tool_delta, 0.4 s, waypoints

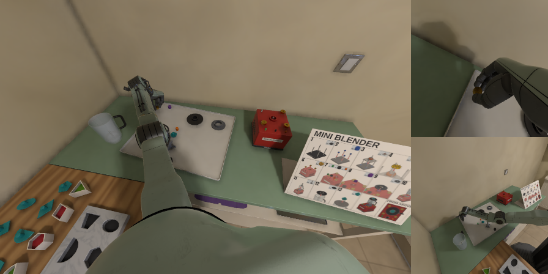R -333 570 762, -10 99 4, 33 0 94, 18, tips 20 38 149, 31 75 150, 8 75 150, -13 50 68. Base. Head -29 49. Camera 625, 0 76 65, 100 0 0

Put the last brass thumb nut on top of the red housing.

R468504490500500500485t501515496i499493498m500492497r500500500 B500500500
